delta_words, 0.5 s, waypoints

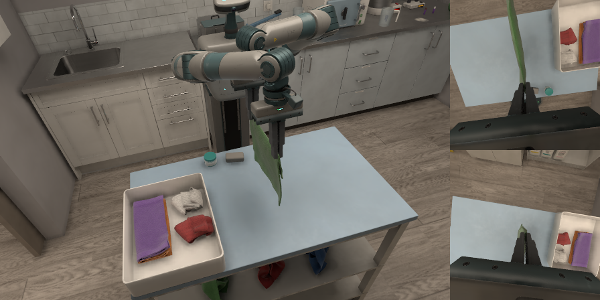R 109 568 622, 3 99 -13, -97 0 -26, 4. L 53 571 826, 0 100 0, -97 0 -25, 5. Base. Camera 1761, -5 66 75, 100 7 0

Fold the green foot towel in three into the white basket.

R left 1 tipaway 0 close 4 L left 1 tipaway 0 open 1 B501368500
